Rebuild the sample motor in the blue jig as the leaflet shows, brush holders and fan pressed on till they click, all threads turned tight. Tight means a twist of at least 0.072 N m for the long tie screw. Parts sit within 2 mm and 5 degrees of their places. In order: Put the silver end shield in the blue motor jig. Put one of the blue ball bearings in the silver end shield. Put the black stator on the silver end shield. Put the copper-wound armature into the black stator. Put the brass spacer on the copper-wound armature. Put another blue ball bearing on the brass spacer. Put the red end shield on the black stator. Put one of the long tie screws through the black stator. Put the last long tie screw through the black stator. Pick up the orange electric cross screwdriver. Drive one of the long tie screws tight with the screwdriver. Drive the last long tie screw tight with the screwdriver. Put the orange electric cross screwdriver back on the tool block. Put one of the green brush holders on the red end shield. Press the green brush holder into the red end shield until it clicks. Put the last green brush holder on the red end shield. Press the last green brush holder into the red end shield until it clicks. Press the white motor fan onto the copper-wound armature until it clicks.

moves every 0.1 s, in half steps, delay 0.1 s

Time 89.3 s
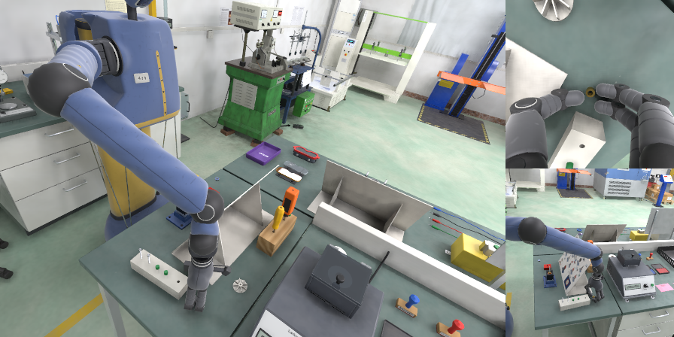C534 R489706365500600500492500400017t500480659i515519660m485519660e398565401

hold
R499494502
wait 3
Rt500504500i500496500m500495500
R499496502497500501500t500505500i500495500
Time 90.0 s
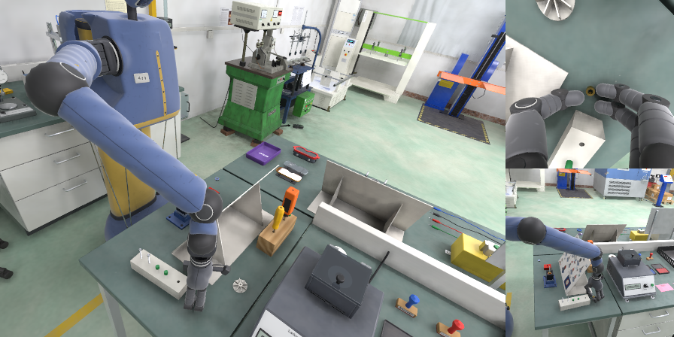C534 R489705365501600500493500400017t500480659i515519660m485519660e397565401

Rm500495500
Rt500504500i500495500m500495500
Rt500503500i500495500m500495500
Rt500498500i500501500m500495500
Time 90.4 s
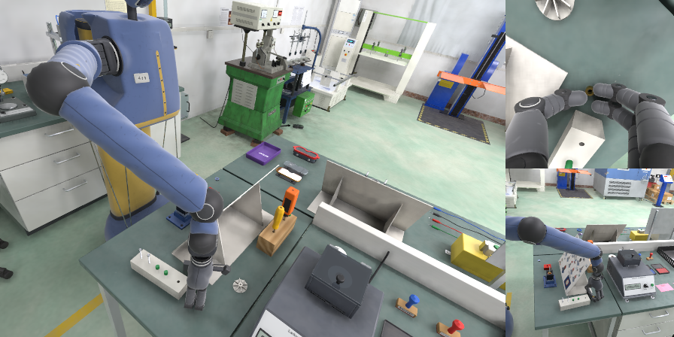C534 R489705365500600499493499400007t500485659i515514660m485513660e398565401

Rt500500499i500499499m500499499
Rt500502498i500498498m500499498
Rt500503499i500497499
Rm500499500
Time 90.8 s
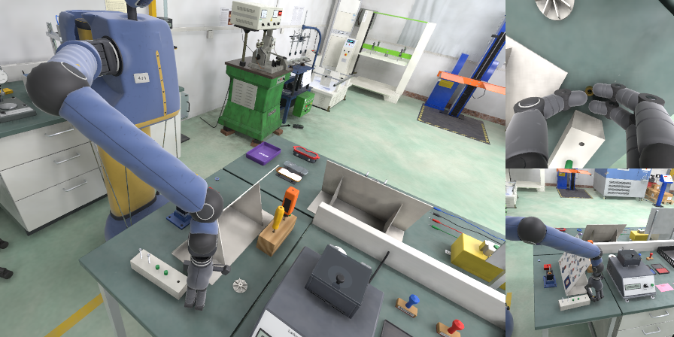C534 R489705365500600499493499400004t500485659i515514660m485509659e398565401

R499494502500502500500
R496480499
R493462496499504497500i500496499
R482438484494508494500t500503499
R470424474490514491500
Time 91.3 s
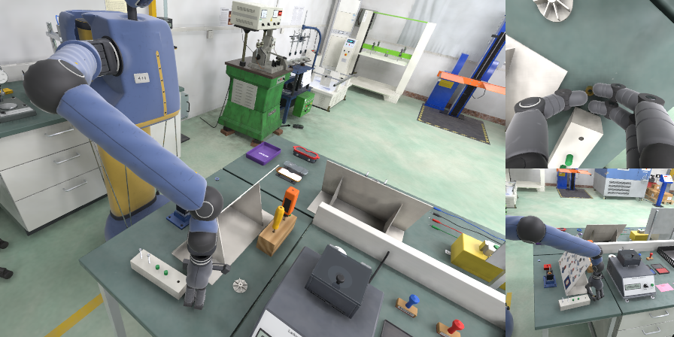C534 R488702364501600499491499400004t500485659i515514661m485509659e396563401

R459414470487518488500
R449412476484522484500e387480473
R435418494482520484500e366488473
R422428515480516483500
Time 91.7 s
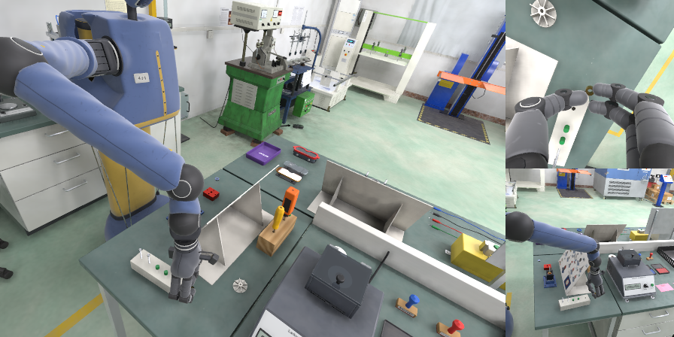C534 R479683357510599487476490403004t500485659i515514661m485509659e368554395

R418440539480512483500
R417450558482510484500
R423458572482508484500e368532492
R431462581483508486500e387558492
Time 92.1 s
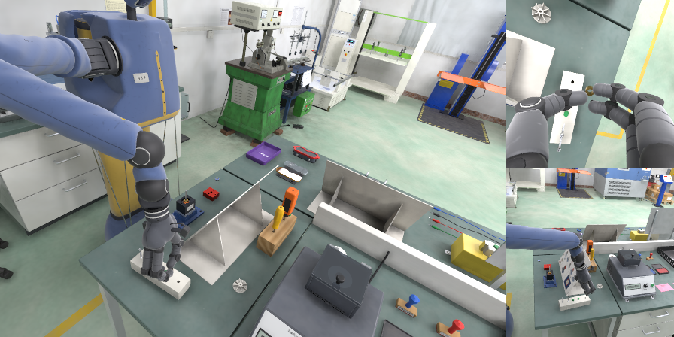C534 R462671365521594472466480408004t500485659i515514661m485509659e338554393

R443466589492508491500e423544497
R459468596501506498500
R476470604508504502500
R487472609511502504500
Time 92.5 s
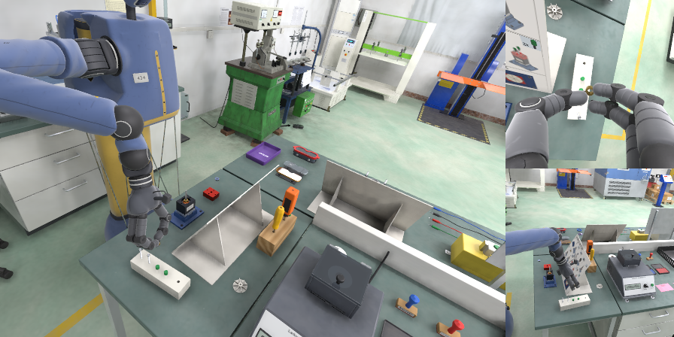C534 R451664384525591466460478411004t500485659i515514661m485509659e327558393

R493476609511502504500
R497478610511502504500e530470503
R503482610513502506500e550454507
R511486610516502509500e565456508
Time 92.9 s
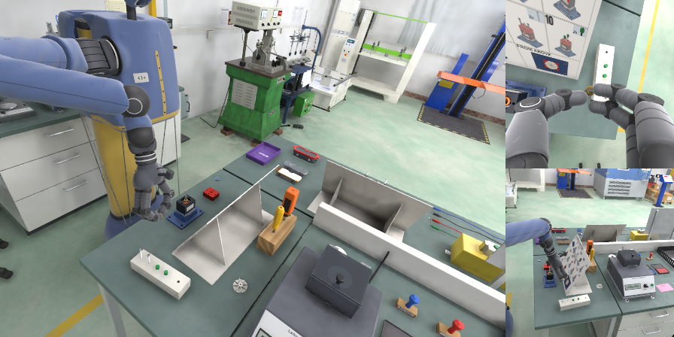C534 R449660406524593472459484410004t500485659i515514661m485509659e333551394

R520492609520502517500e584466505
R527496607523500520500e599470510
R534504607523500522500e606476510
R536508606521500519500e605482514
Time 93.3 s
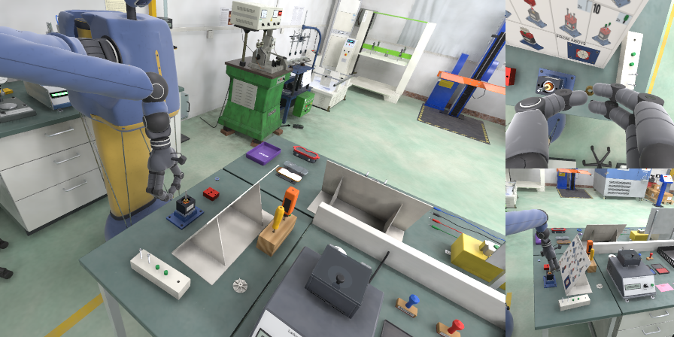C534 R453659429514598484459491409004t500485659i515514661m485509659e353543396

R533516594523500520500
R529524580523500520500
R517536552515500513500
R509540526
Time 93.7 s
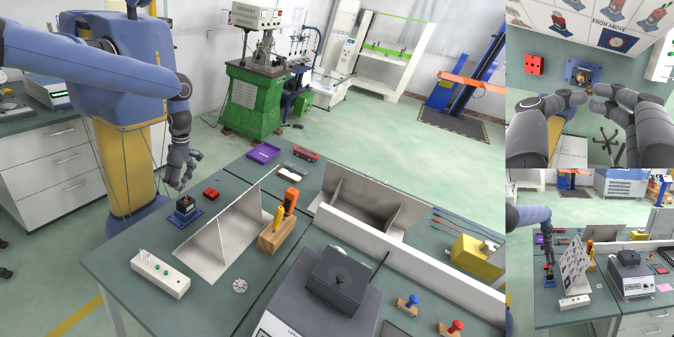C534 R459663447501600498460499409004t500485659i515514661m485509659e371543398

R501526509
R499508504
hold
hold
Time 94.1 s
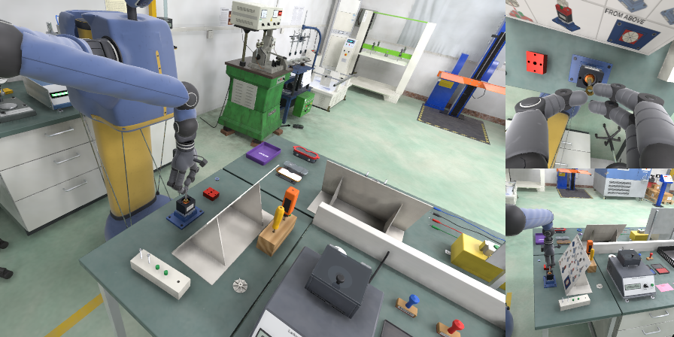C534 R460668448500600499460499408004t500485659i515514661m485509659e372546398

R501502504
R499506504
R499506504
R499506502
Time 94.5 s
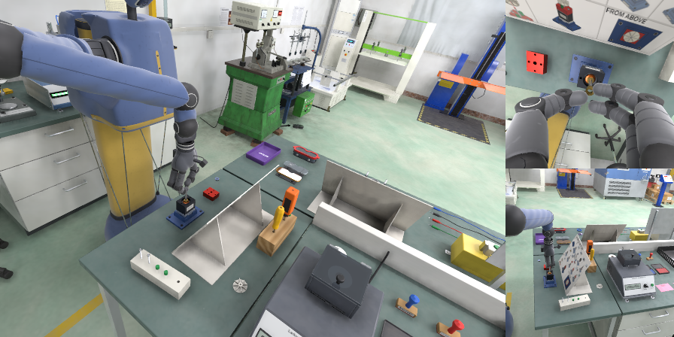C534 R460670448500600500460500408004t500485659i515514661m485509659e372547398

R499508502
R499510504
R499512504i500495497
R499512504
